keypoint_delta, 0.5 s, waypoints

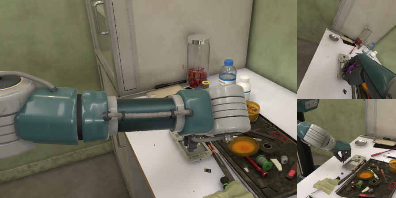R 70 392 467, -11 98 15, 6 -15 99, 0, tips 16 39 124, 24 54 125, 6 53 124, -10 41 61, -21 40 55. Camera 447, -4 49 87, 100 8 0

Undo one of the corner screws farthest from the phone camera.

R498495498501501503507501503t499503499i499498499m500500500r500500500l500500500
